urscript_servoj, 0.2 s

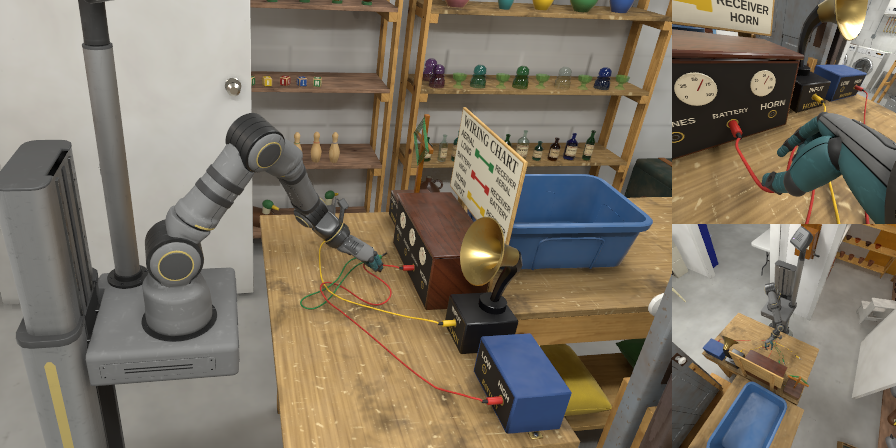R joints -8 32 29 118 80 -48 0, 510 181 69, 47 33 -82, 58 -82 0, 14, tips 12 21 105, 13 58 105, 5 36 62. Torso joints 520. Base. Camera 167 -993 847, 18 86 -48, 98 -17 6
servoj([-0.1344, 0.5547, 0.5091, 2.0598, 1.3912, -0.8406, 0.0006])
rq_move(211)
set_thumb([0.012, 0.021, 0.105])
set_index([0.013, 0.058, 0.105])
set_middle([0.005, 0.036, 0.062])
set_torso([0.520])
set_base([0.000, 0.000, 0.0000])

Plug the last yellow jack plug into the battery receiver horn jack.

servoj([-0.1195, 0.5295, 0.5120, 2.0661, 1.3896, -0.8116, -0.0284])
rq_move(208)
set_thumb([0.012, 0.020, 0.104])
set_base([0.000, 0.000, 0.0001])
